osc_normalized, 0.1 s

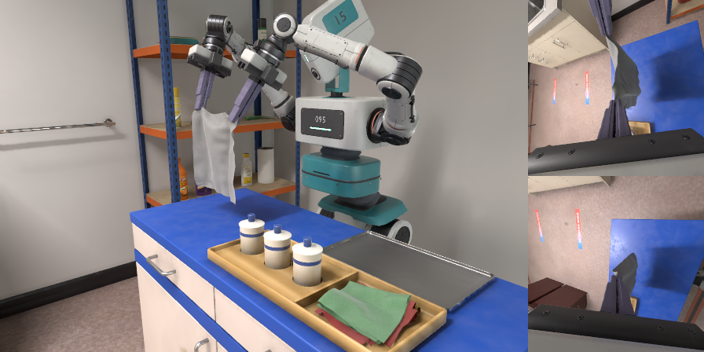R 559 -94 333, 38 15 -91, -93 8 -37, 2. L 555 83 311, 42 -31 -85, -90 -9 -42, 2. Base. Camera 1114 934 404, -59 -77 -24, -79 61 -1

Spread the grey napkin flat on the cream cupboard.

[0.039, -0.004, -0.019, -0.006, -0.057, 0.030, 1.00, 0.055, 0.020, 0.026, 0.066, -0.027, -0.021, 1.00, 0.000, 0.000, 0.000]
